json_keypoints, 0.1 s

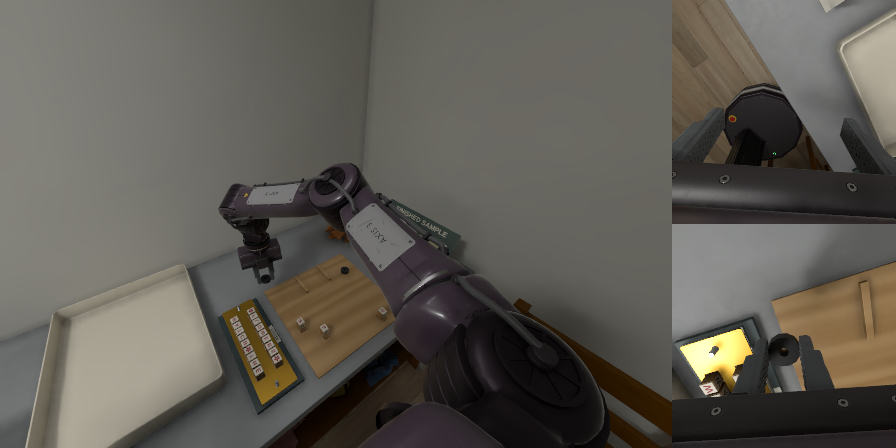R 627 -326 95, 0 0 -100, -42 -91 0, 28. L 444 267 292, 0 0 -100, 67 -75 0, 110. Base. Camera 115 -66 669, 54 -61 -58, -75 -66 0
{"right": {"points": [627.3, -325.7, 214.7, 637.2, -304.3, 94.7, 617.4, -347.7, 94.8]}, "left": {"points": [444.7, 267.2, 411.5, 487.6, 218.7, 291.4, 401.1, 315.7, 291.6]}, "base": [0.0, 0.0, 0.000]}

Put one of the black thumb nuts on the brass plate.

{"right": {"points": [630.3, -307.5, 213.9, 630.8, -297.7, 93.8, 629.7, -317.7, 93.9]}, "left": {"points": [444.3, 266.9, 411.7, 487.3, 218.4, 291.5, 400.8, 315.5, 291.8]}, "base": [-0.2, 0.0, 0.000]}
